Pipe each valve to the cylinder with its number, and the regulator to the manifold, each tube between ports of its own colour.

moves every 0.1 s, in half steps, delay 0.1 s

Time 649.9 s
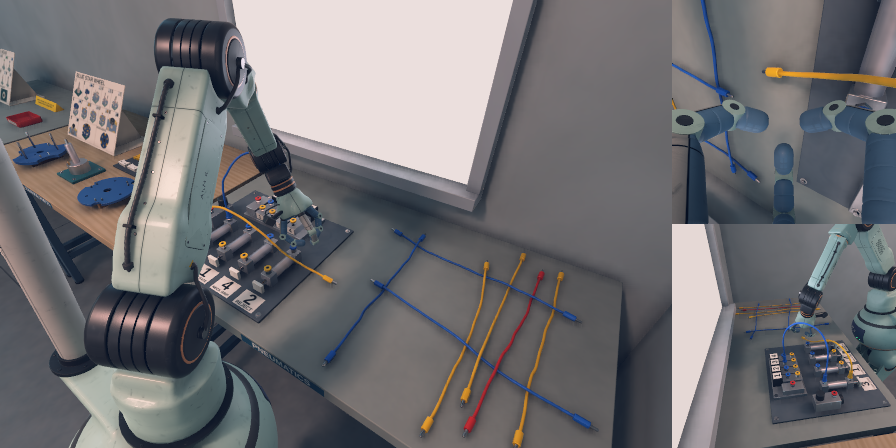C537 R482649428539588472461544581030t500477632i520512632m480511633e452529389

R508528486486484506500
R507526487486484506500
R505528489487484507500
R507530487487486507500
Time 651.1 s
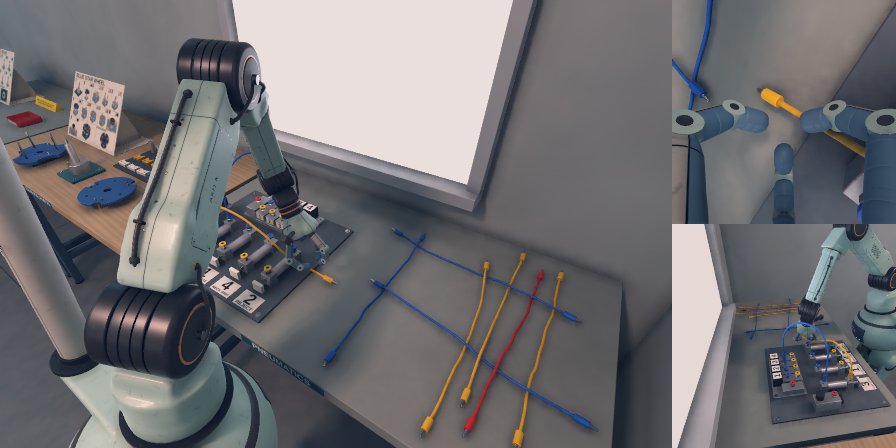C537 R485661421539586467434551555030t500477632i520512632m480511633e454535394

R500498492504472504500
R502502489503472506500
R523516481
R543530477501496501500
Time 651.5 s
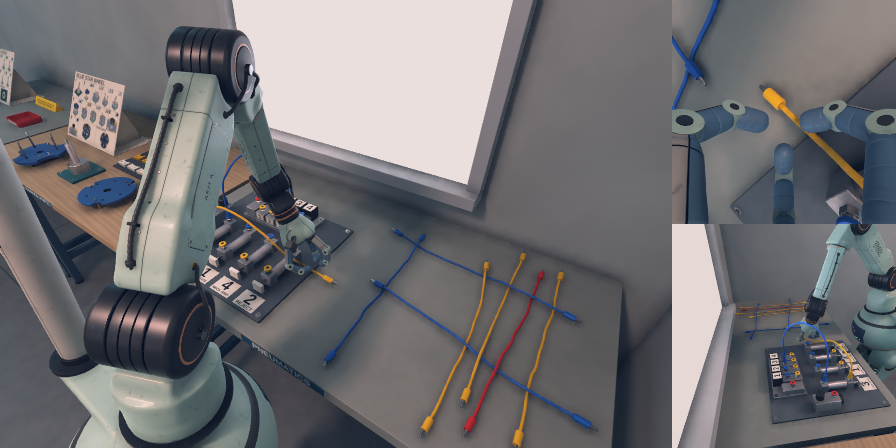C537 R485661419543588478422548540030t500477632i520512632m480511633e454530390

R536536485
R518532492t500505500i496498500m504498500
R506520497
R501510499t500505500i496498500m504498500
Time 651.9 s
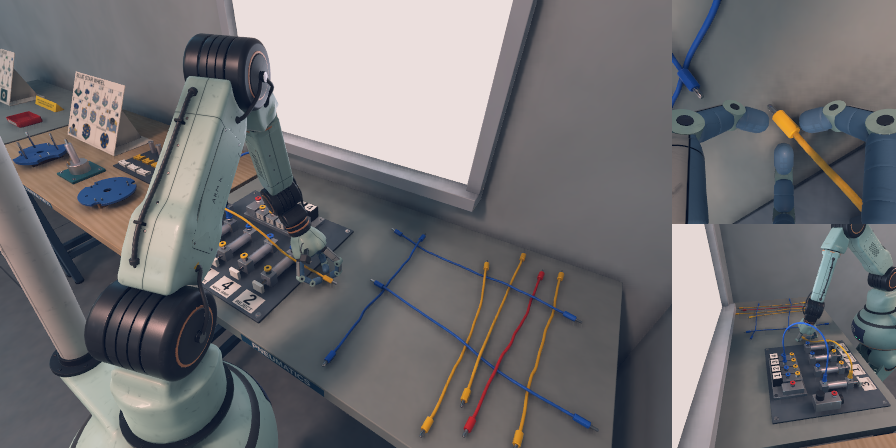C537 R492668415542588479421547539028t500478632i519511632m481511633e459534392

R500504500t500503500i496498500m504498500
R500504500t500503500i496498500m504498500
Rt500503500i496497500m504497500
Rt500499500i496497500m505497500
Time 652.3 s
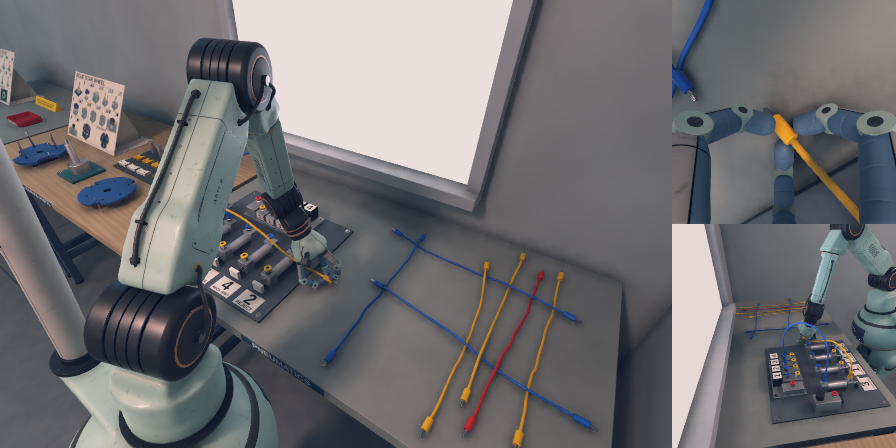C537 R492669415542588479421547539017t500483632i514509632m486508633e459535393

Rt500499500i499499499m501499499
Rt500503498i496498497m505498496
R500500500t500504498i495498496
R500494500t500505498i494498496m506497496
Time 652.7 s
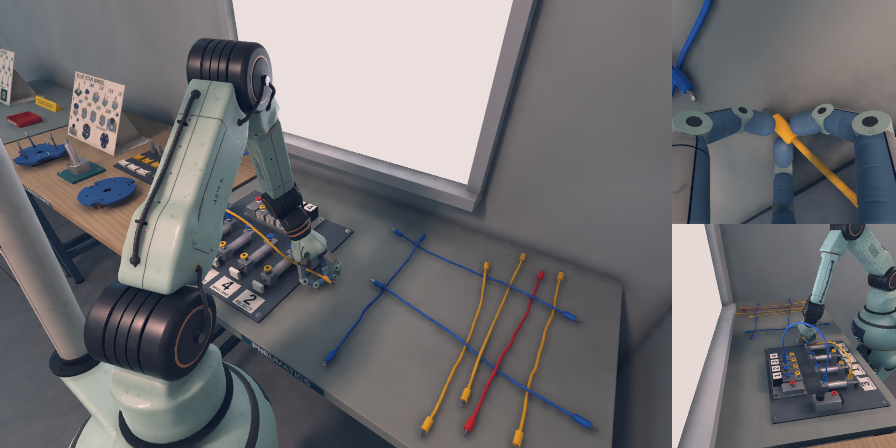C537 R492669415543588479421547539014t500483632i513507632m487507633e459535393

R500486500i493497496m507497496
R500476500t500503499i493497496
R500462500i492497495m508497495
R500458500t500502499i491497495m509497494
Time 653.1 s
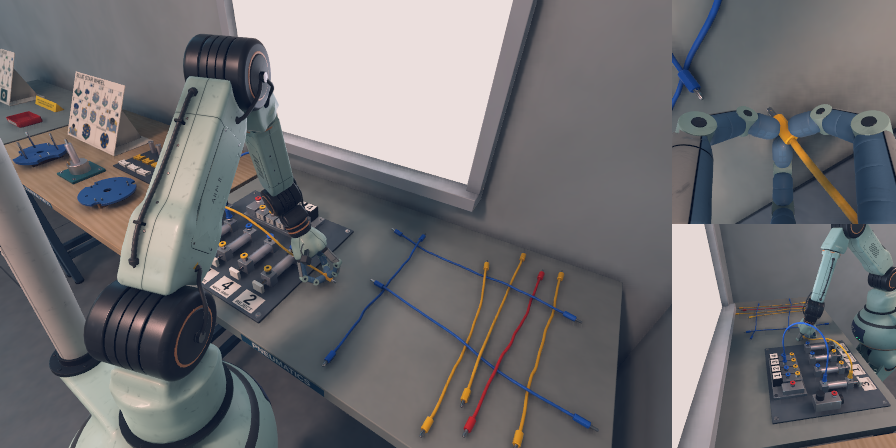C537 R492666415543588480421547539010t500487630i512506631m488506632e459533391

R499472499t500502499m510497494
Rt500503498i490497494m511497493
R500500500499500499500
hold
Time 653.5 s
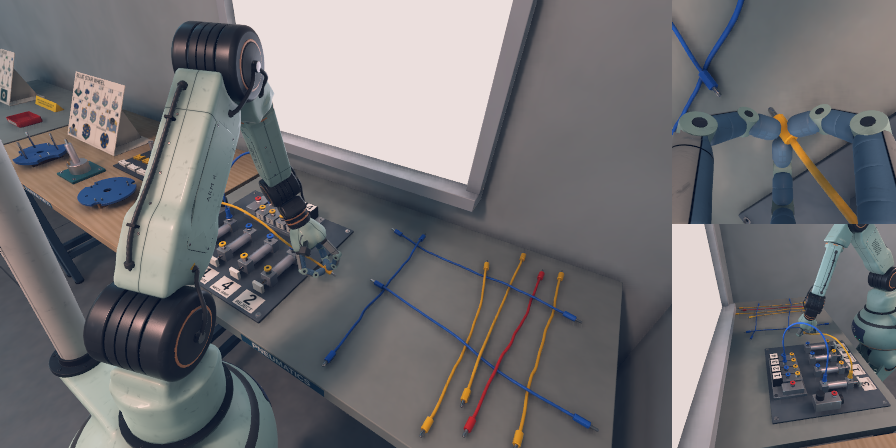C537 R492660415542588480421547539009t500488630i512505631m488505632e458529387

Rt500502499i489497493
R500500500t500502500m511497493
R496492510513500495500
R492482523525502491500i489498493
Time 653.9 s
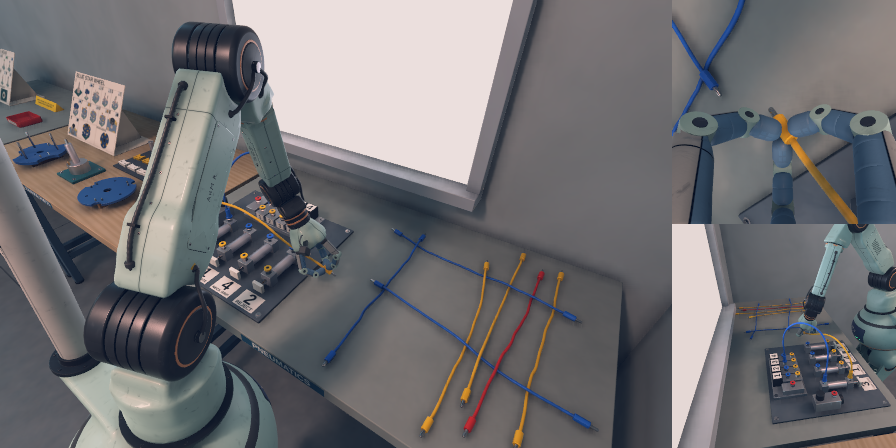C537 R492660415543588479421548538009t500489629i512505631m488505632e457529388

R488476527534504490500t500501500m512497493
R487476526535504495500
R488476527535506497500m512498492
R490478529535508500500i488498493
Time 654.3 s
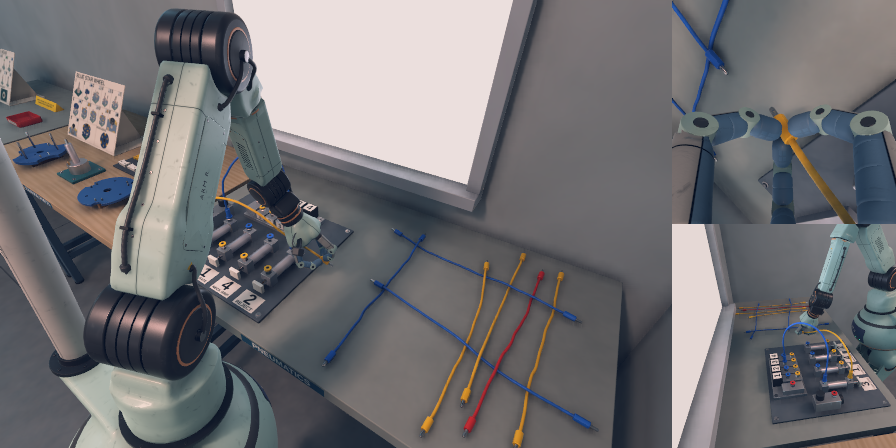C537 R490656421548588498425542551009t500489630i512506631m488505632e454524383

R487478529536508506500
R487478529536508509500
R488480527533510512500i488498492
R488480530530512515500m513498491
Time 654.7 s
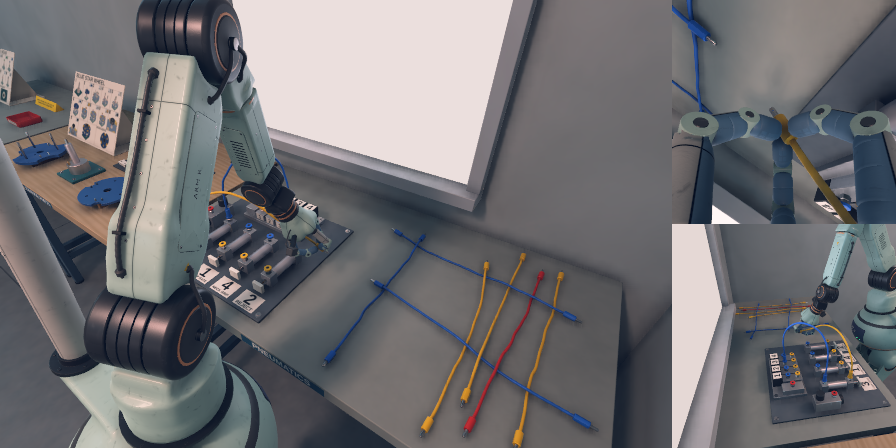C537 R487651428546587519427524564009t500489630i512506632m488505632e453519377

R487478532530512517500
R485480533529512519500
R484480534526512522500t500500501
R483482536525514523500
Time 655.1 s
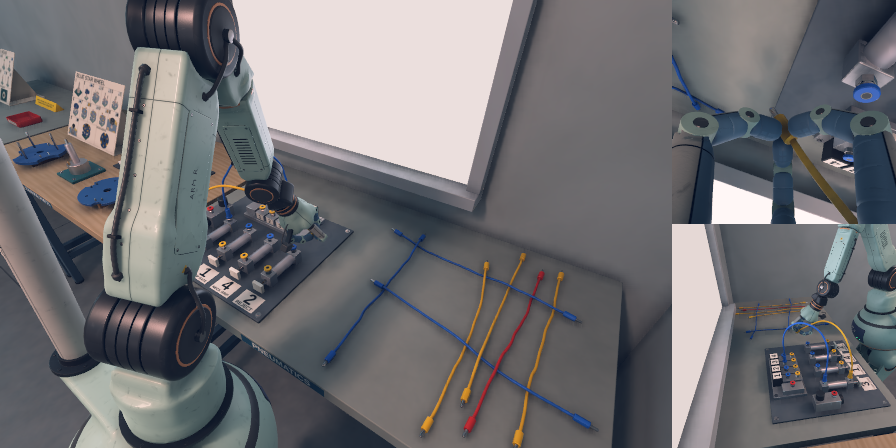C537 R484647435538586535432500573009t500489630i512506631m488506632e453517373

R480482539522514526500
R476482543518514531500
R472486545514514532500
R468490549511514532500
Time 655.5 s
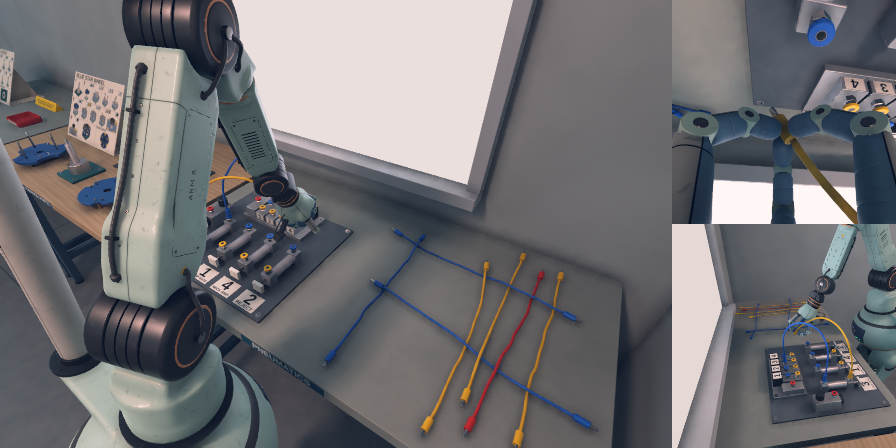C537 R479643444525586545443475578009t500488631i512506631m488506632e454516371

R465492549508514532500
R462492549507514534500
R463494545505512532500
R466494542502512530500
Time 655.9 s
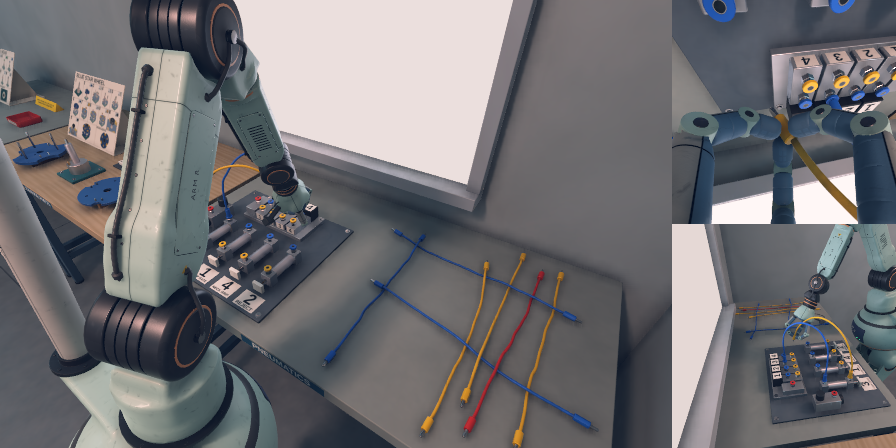C537 R471641455509587549460458582009t500488631i512506631m488506632e454517373

R469496536499510527500
R473498532498508523500i487499492
R471504531496506519500
R470508529498502514500t500499500m513499491
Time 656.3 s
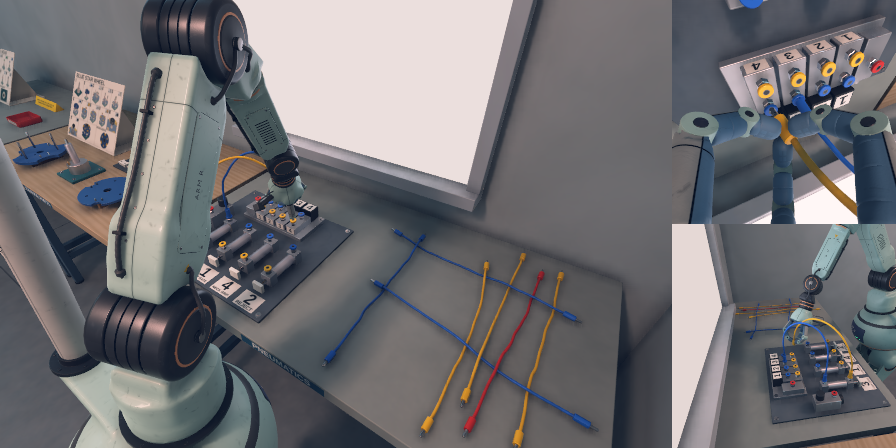C537 R464641463495587549476451584009t500488631i512506631m488506632e455520377

R470514529497498509500
R473522526499496504500
R481518518m513499492
R493506507500498500500
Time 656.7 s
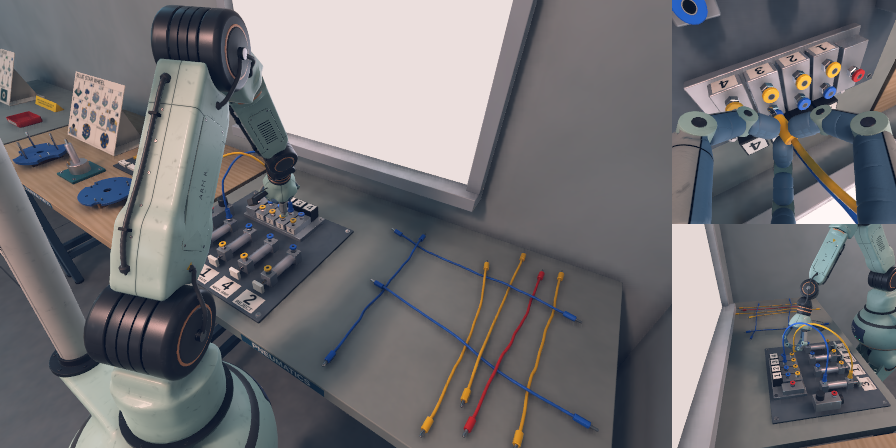C537 R457644469489588547479452585010t500487631i512506631m488506632e454524383

hold
hold
hold
R503510506
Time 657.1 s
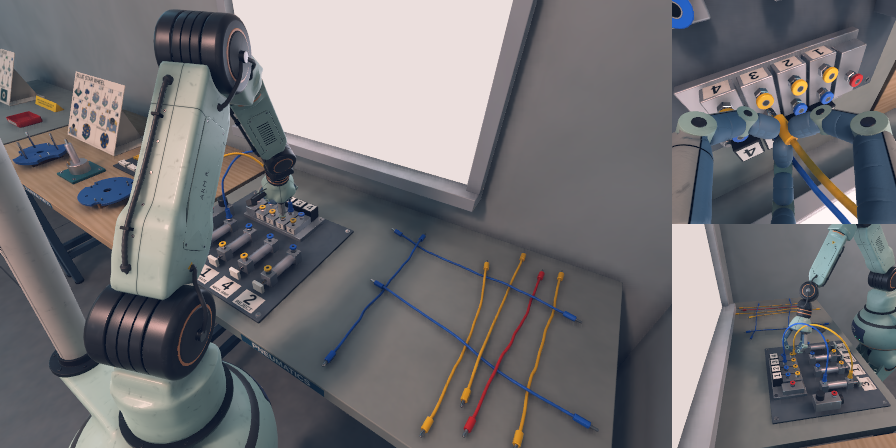C537 R456645470488588547479452585010t500487631i512506631m488506632e454525384

R506516508t500500501
R504512507
hold
hold
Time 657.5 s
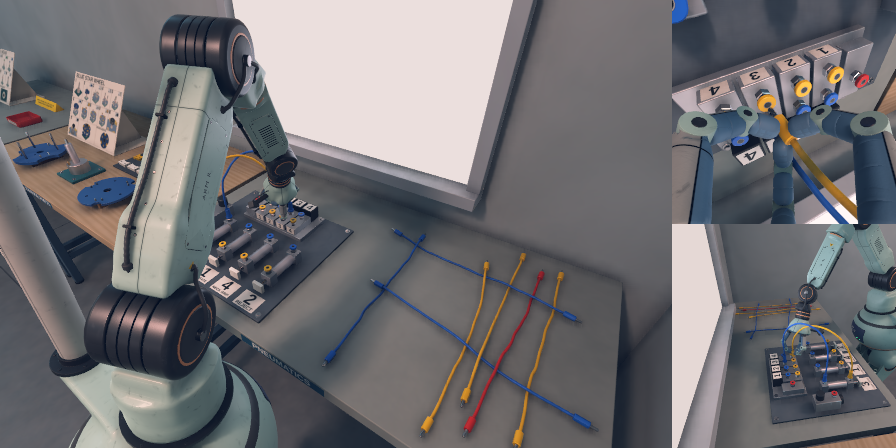C537 R457648471488588547479452585010t500487631i512506631m488506632e455527386

hold
R499504499t500503498i484497489m516497489
R499506499
R499508501i485497490
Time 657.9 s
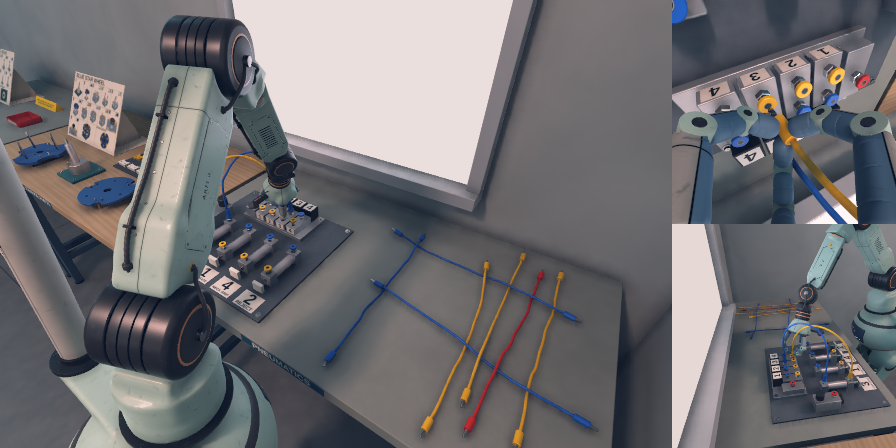C537 R456648471488588547479452585010t500487631i512506631m488506632e455527386

R502510504i485498490m516498490
R503508506
R502506504t500502500
R500506503t500507496i487493491m513493490
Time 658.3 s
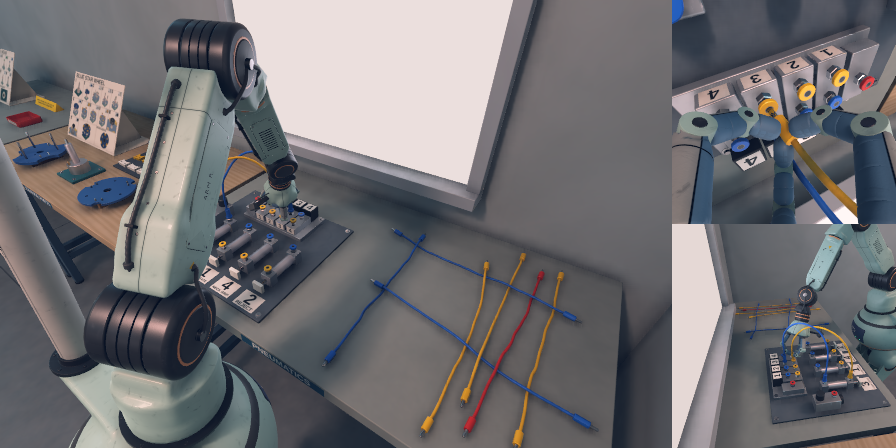C537 R457650471488588547479452585010t500488630i512507631m488506632e455528387

R500506500
R500506497t500506497
R501504496m514493491
R501504496
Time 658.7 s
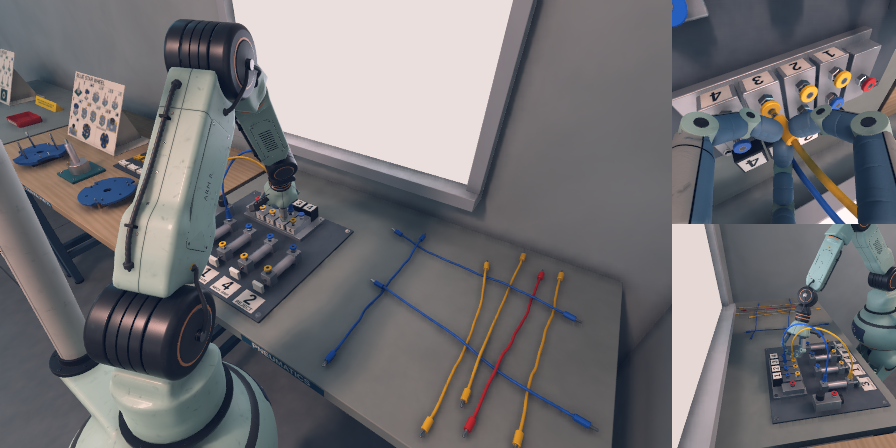C537 R457650471488588547479452585008t500490628i512506631m488506632e455528387

R501504496
R500506497
R499510499
R499510499
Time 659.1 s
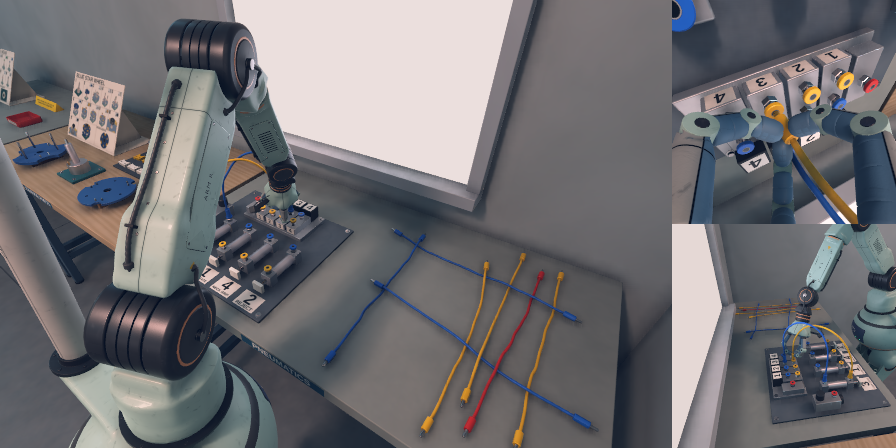C537 R457651470488588547479452585008t500490629i512506632m488505632e455528387

R500510500
R500510500
hold
hold
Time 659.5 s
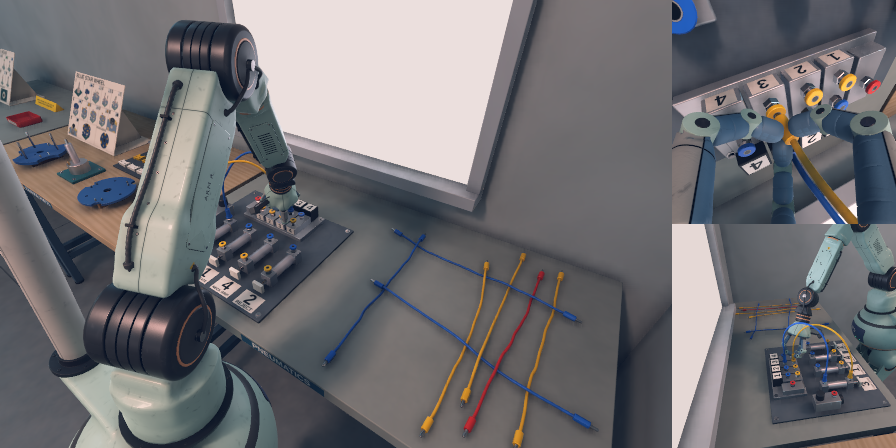C537 R457652470488587547479451585008t500491628i512506632m488505632e455529388

Rt500503499i489495493m511495492
Rt500501500i496498498m504498498
Rt500499500i501500500m499500500
Rt500496500i503502500m497502500
Rt500494501i504503500m496503500
hold
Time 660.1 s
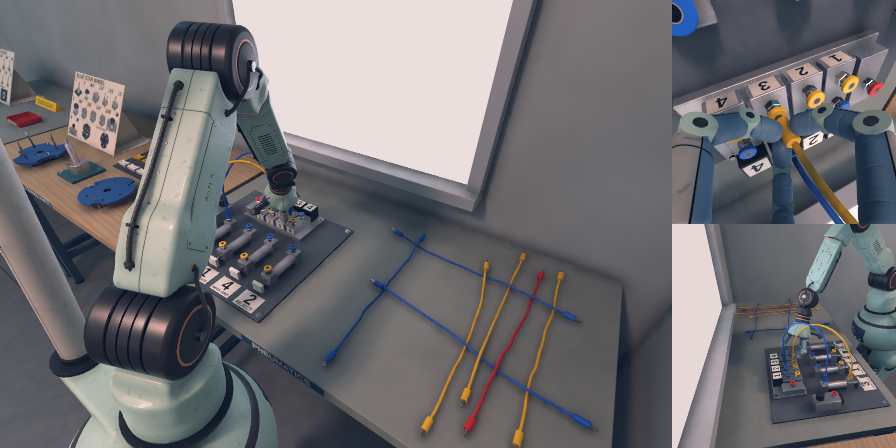C537 R457652470488588547479452585012t500488628i514507632m486506632e455529388

hold
Rt500497502m499501500
R500498500t500496503i500501501m499501500
R497486503
R494474503t500503502i496498501m505498500
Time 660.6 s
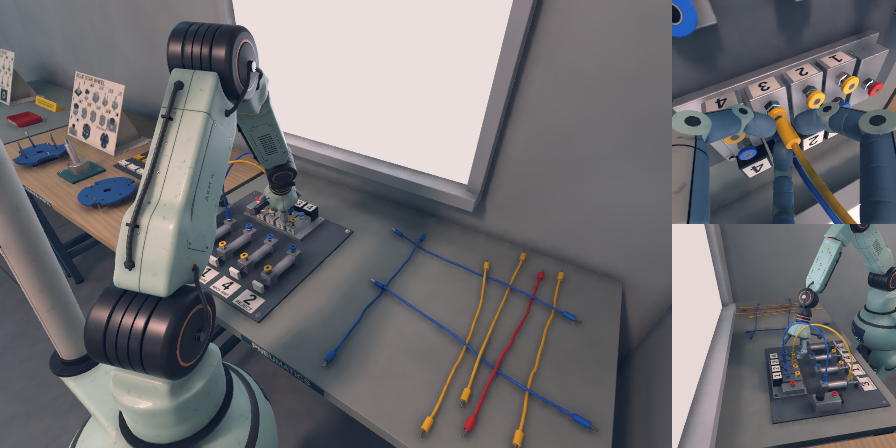C537 R457652470488588547479452585020t500483631i517509632m483509632e455529388

R494472503m505498500
R497476503t500505501i495497500
Rt500504500i495497499m505498500
R499496501t500499500i495497500m505498500
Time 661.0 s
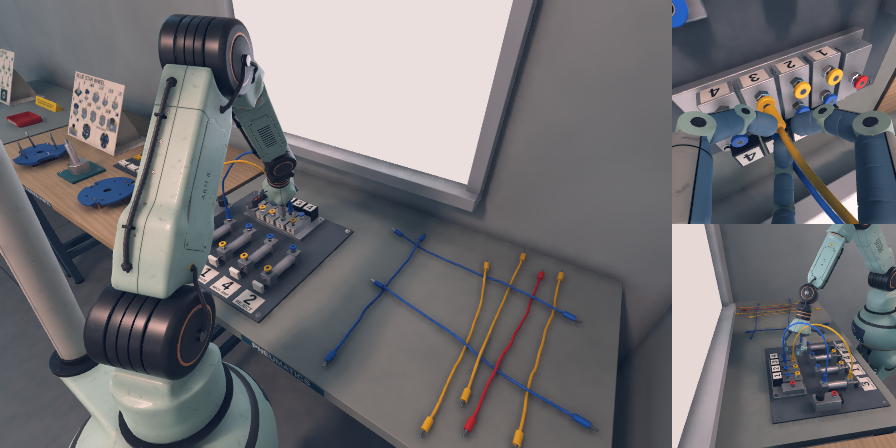C537 R456647471488588547479452585013t500485633i513507633m487507633e454526385

Rt500499499i495498500m505497500
Ri495498500m505497499
Ri495498500m506497499
R500502500i494498499m502500499
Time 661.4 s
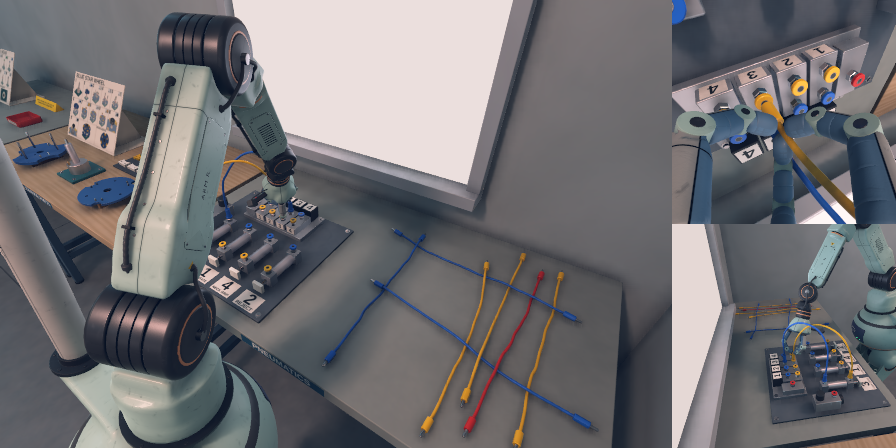C537 R456646471488588547479452585008t500485633i508504633m489505634e454526385

R501504501t500502499i497499497m505499497
R504508501t500505497i493497494m509497494
R504510501t500505500i498500499m503500499
R503514500t500504501i499501500
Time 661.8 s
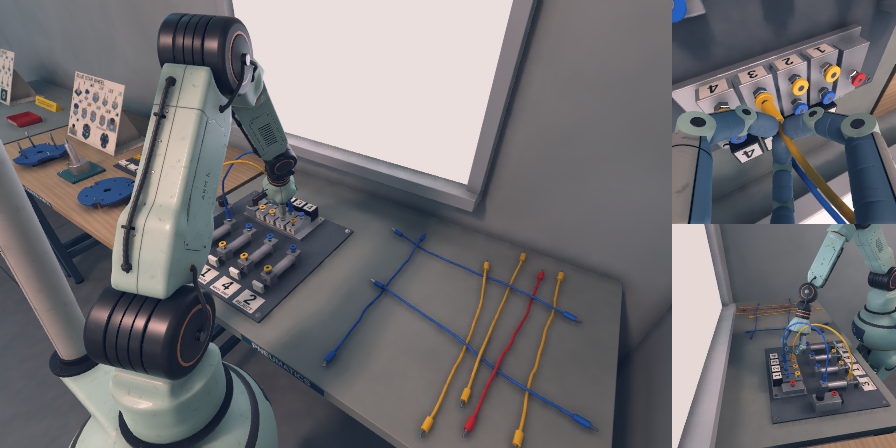C537 R456647471488588547479452585005t500487632i508503633m490504633e455526385

R500516500t500503501
R500520500t500503501
R500522503t500503501i499499500m501499499
R500522503t500504501i500499500
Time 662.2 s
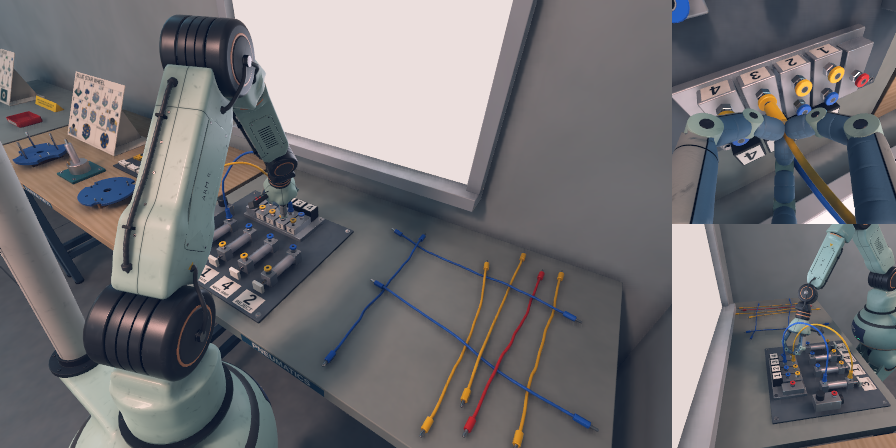C537 R457648471488587547479451585004t500492632i508505633m490506633e455527386

R499524504t500501499i495496497m505496497
R499526507t500503498i491493493m510492494
Rt500505497i487491490m513490491
hold
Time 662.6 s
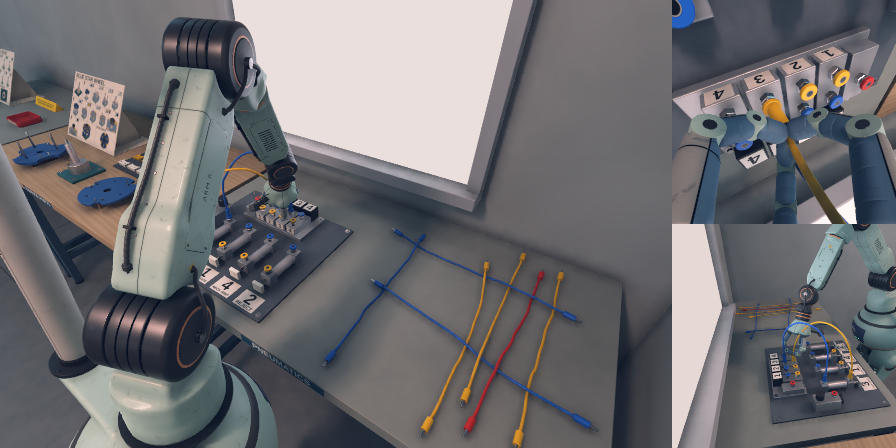C537 R457649470488587547479451585002t500494629i508506631m491508631e455528387

hold
R499508504
R500494497t500502500i491494494m509493495
R504484484501502499500t500493502i500500498m500498499
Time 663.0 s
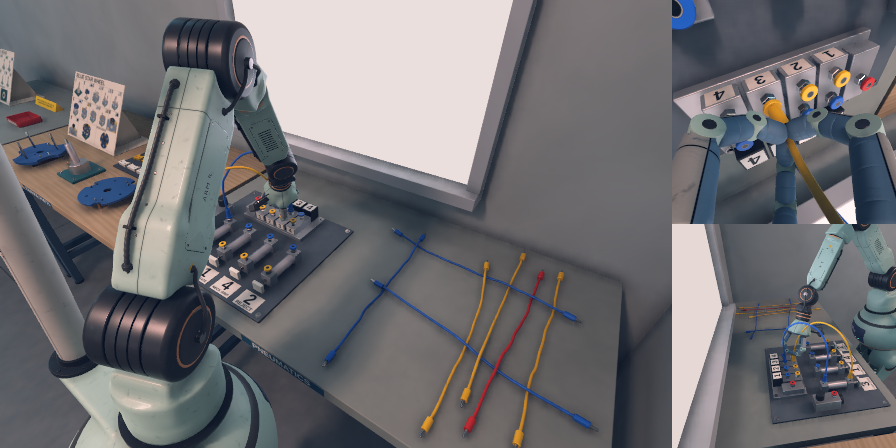C537 R457649470488588547479452585002t500494629i508505631m491507631e455527387

R509478470501504499500t500485502i509505500m491504500
R520476450501508496500t500484502i511507500m489505500
R530482433498512490500i510506501m490505501
R541496421495518482500t500496501m495503501
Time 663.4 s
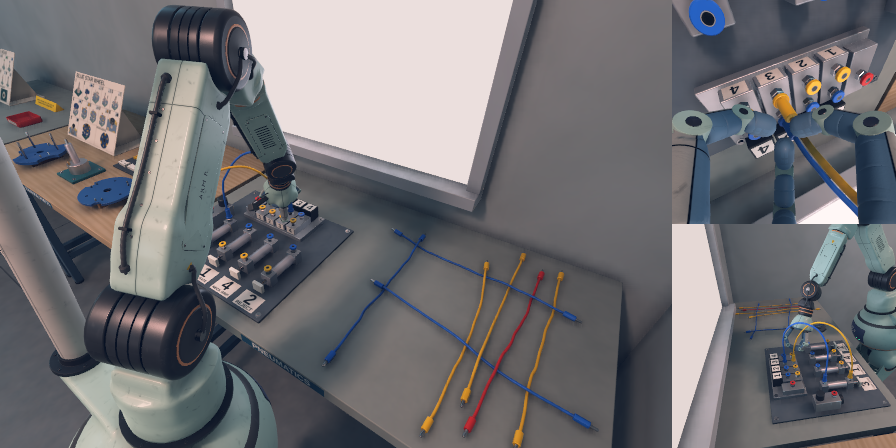C537 R459645464491587548481451585020t500481632i515508632m485509631e455522381

R550508412494524475500
R554512408493526472500i500501500
R555512406492524471500
R548512414486520471500i499500500
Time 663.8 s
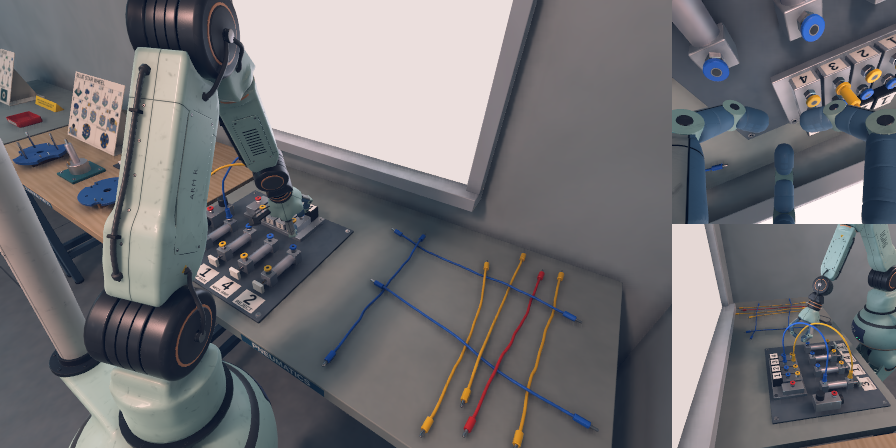C537 R470645446513589545487457589031t500477633i520512633m480512632e453516372

R540508420481518471500i500499500
R536506424474518475500
R530504430471516481500
R526502434468516487500
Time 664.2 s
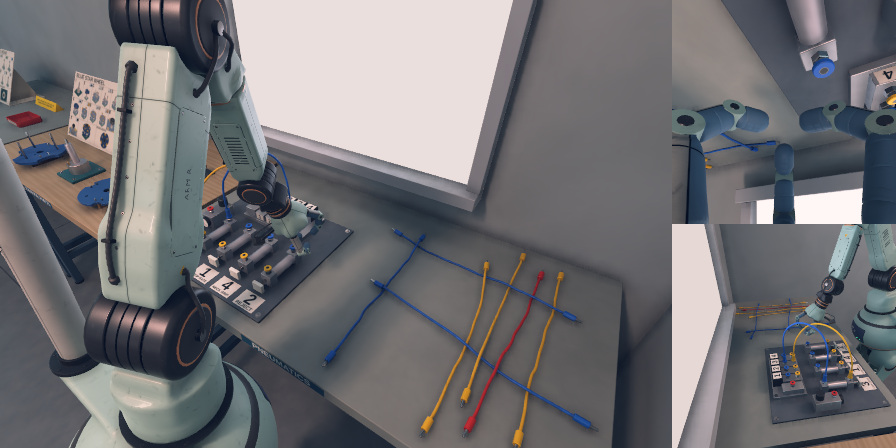C537 R480646427536588530493471595030t500477633i520511632m480512632e452514368

R524498437466520493500
R519496441466522501500
R517496444466522507500
R514498447469522512500
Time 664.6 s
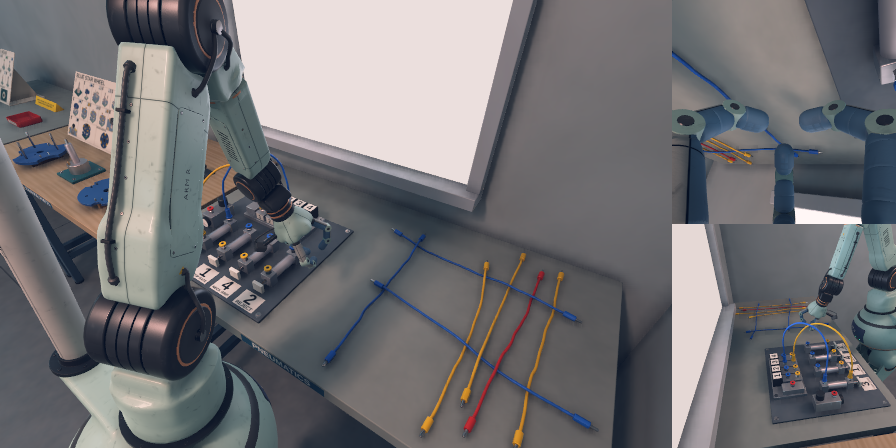C537 R486646412543590503505494600030t500477633i520511632m480512632e452514368

R513500451475522518500
R514502456478524520500
R514504459482526522500
R512506461485526525500
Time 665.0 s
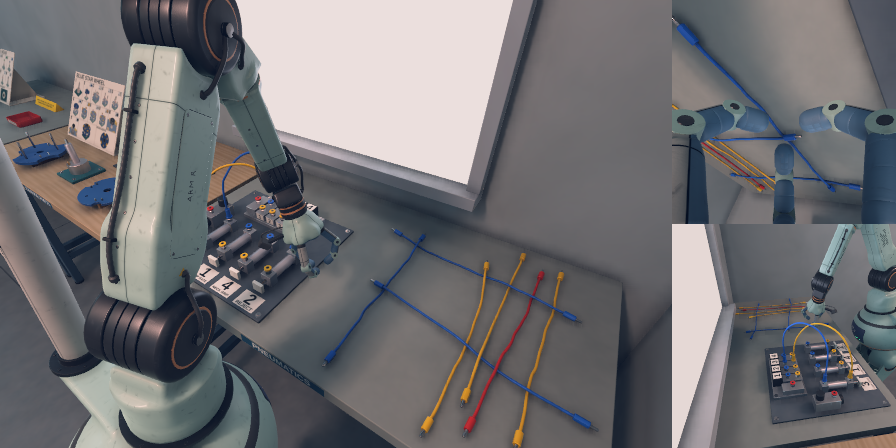C537 R488646401530593479520516597030t500477633i520511632m480512632e456515368

R512506464488526527500
R513508466491524527500
R512510467494524527500
R512510467497526527500
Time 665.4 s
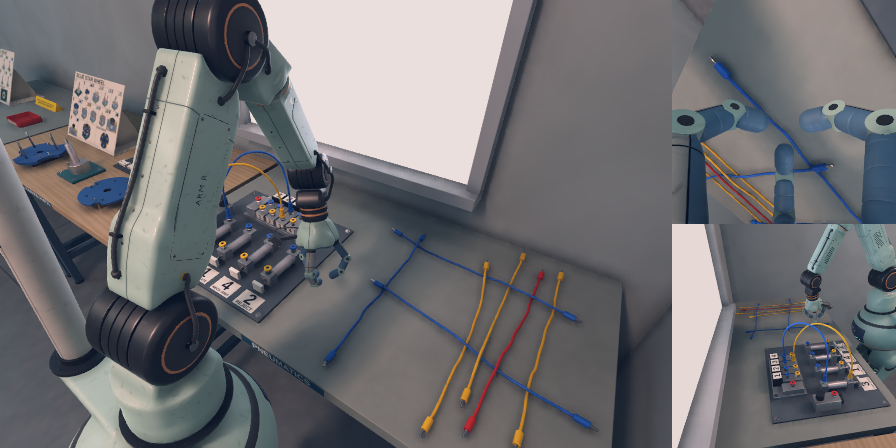C537 R490647392506594467534530589030t500477633i520511632m480512632e464517369

R514514461495526526500
R519526441492526520500
R523536426488526513500
R523538426488524510500
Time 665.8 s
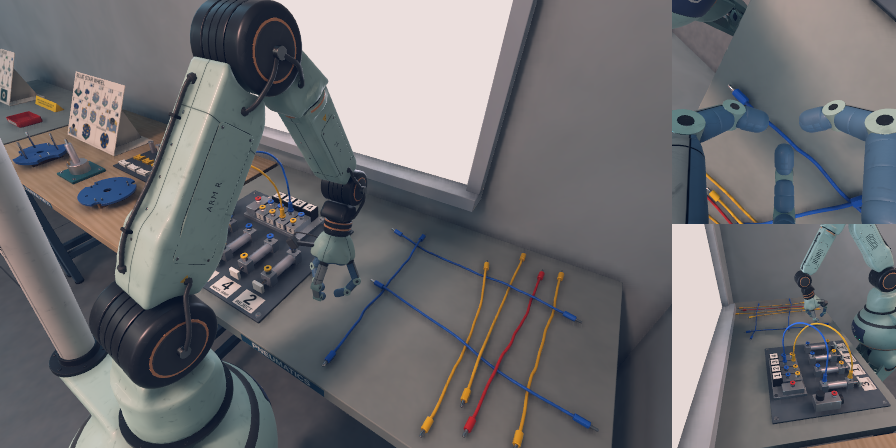C537 R493651383481591464545540580030t500477633i520511632m480512632e474521368

R521536437489520509500
R518536446489518506500
R516532454490516505500
R509520473
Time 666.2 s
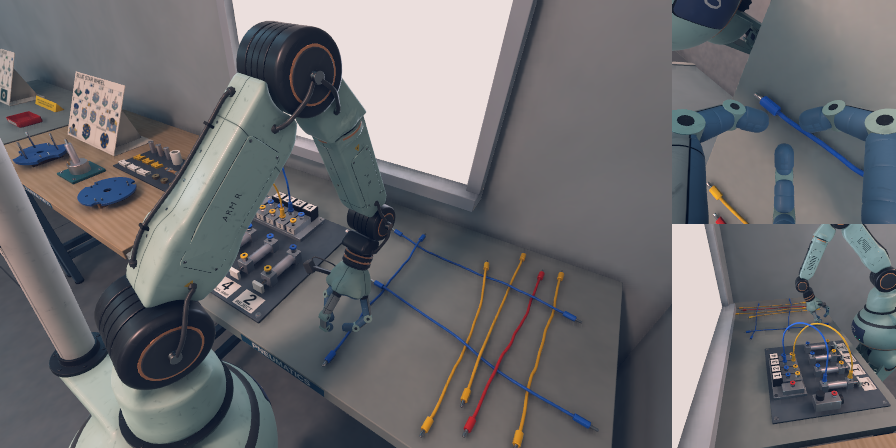C537 R497659368468586461554550568030t500477633i520511632m480512632e486527368

R503504491499502501500
hold
R499500501
R497504497500498500500
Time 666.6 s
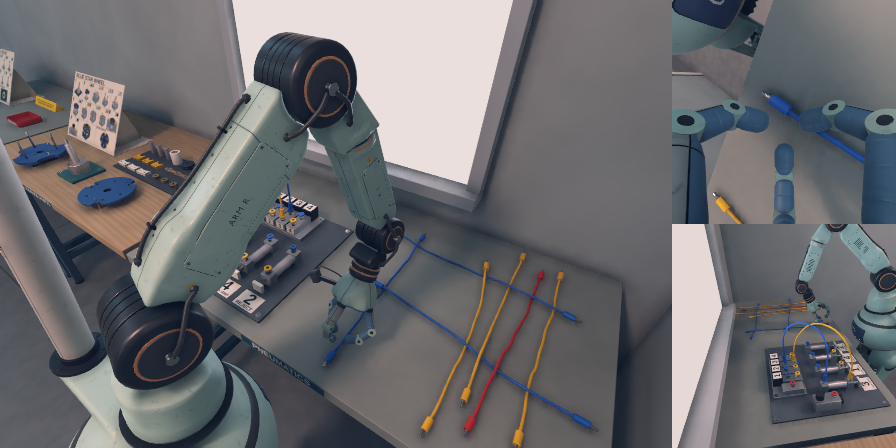C537 R498661365465585460555553564030t500477633i520511632m480512632e489530367

R487518482500490500500
R475532468500482500500
R478540474
R488538486t500505500i496498500m504497500
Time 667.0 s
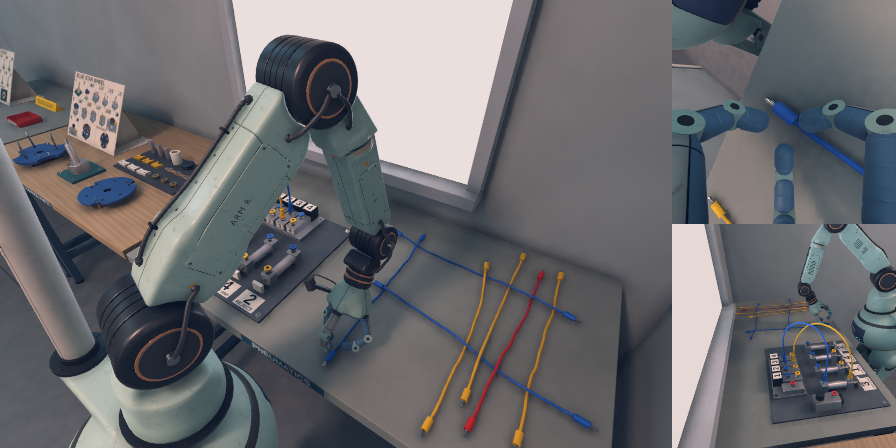C537 R495665361468585458551553568030t500477633i520511632m480512632e490531369

R497524494
R500512500t500504500i496498500m504497500
R499510499t500504500i496499501m504499501
R499512499t500499500i496499501m504500501
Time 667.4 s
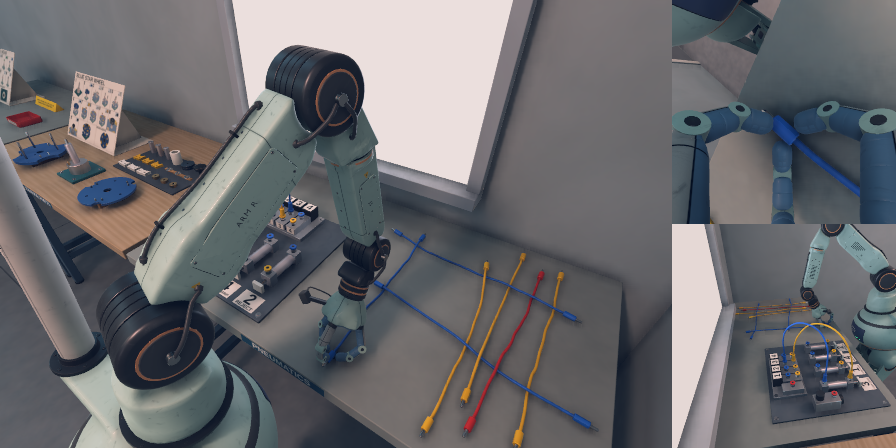C537 R494670359469585457550553569022t500481633i517508632m483508632e492534371

Ri496499501m505500501
R500512500i495499501m505500501
Rm501503501
Ri495500500
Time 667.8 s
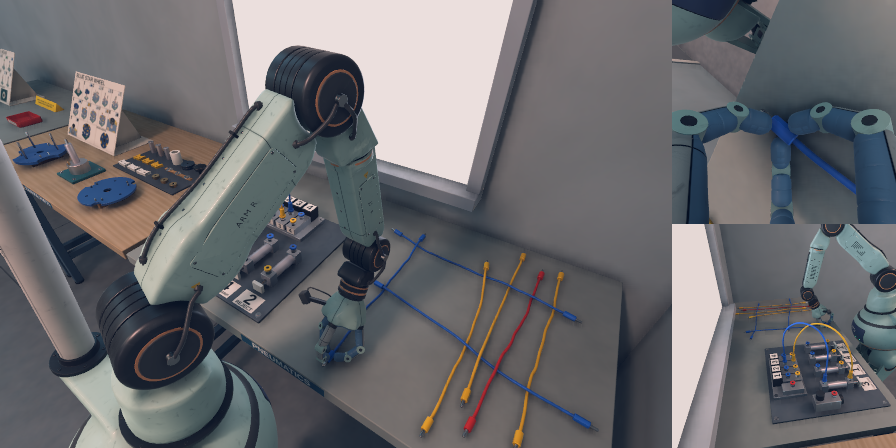C537 R494670359469585457550553569017t500480632i513505632m486505632e492534371

R499504499t500502499i497501498m504501498
R500496497t500504499i495500497m507500497
R500484497t500503499
R499474499t500503499i495499497m507499497
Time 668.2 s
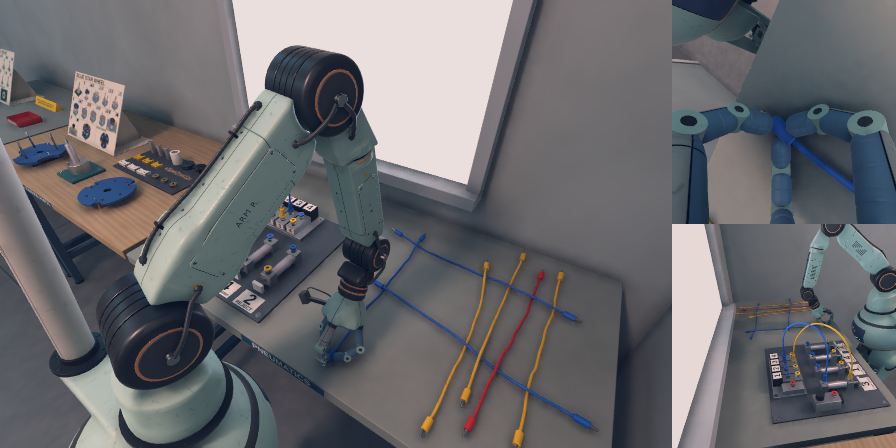C537 R494670359469585457550553569014t500481631i511504632m486505632e492534370

R500464500i494499496
R500458500t500502499i493498496m508498496
R500470500i492498495m508497495
Rt500502499i491497494m509497494
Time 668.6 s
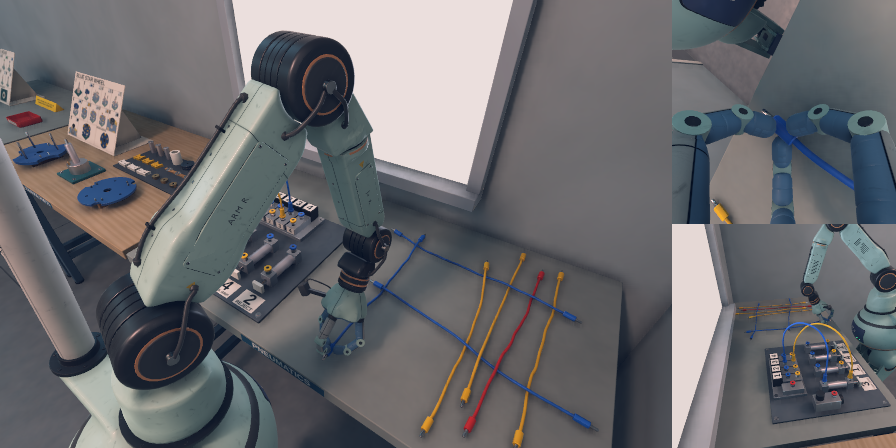C537 R494663359469585458550553569012t500484630i512504632m487505632e488528367

Ri490497494m510497494
Rt500502500i489497493
Ri489497492m512496493
Rt500502500i488497492m512496492
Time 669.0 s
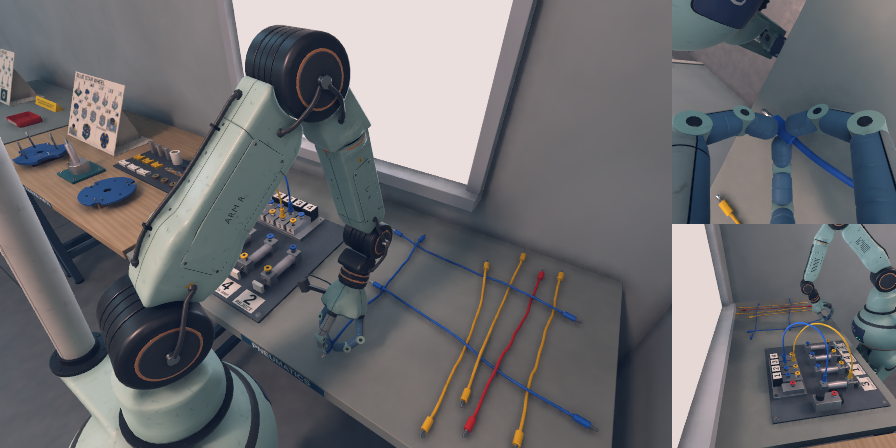C537 R494661359469585457550553569011t500485629i511504632m487505632e487528367

hold
Rt500501500i487497491m513496491
hold
R500500500500498500500t500500501m512497492
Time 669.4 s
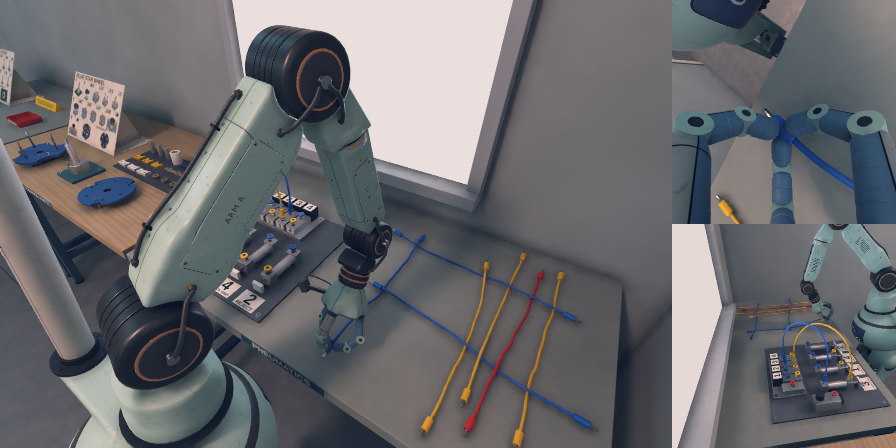C537 R494661359469585457550553569010t500486629i511504632m487505632e487528367

R512474517500488500500
R528438540500476500500m513497491
R538418553500468500500
R540416554500466500500
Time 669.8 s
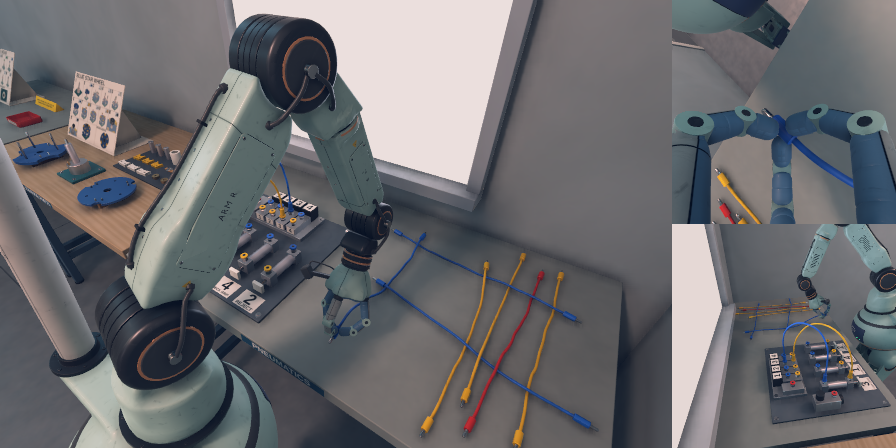C537 R498652365474585454541553574010t500486629i511504632m488505632e483524366

R541416555500466500500
R543414557499466499500i487498491
R541418552504468498500t500500501
R538420550514468497500t500505498i489495492m512495492
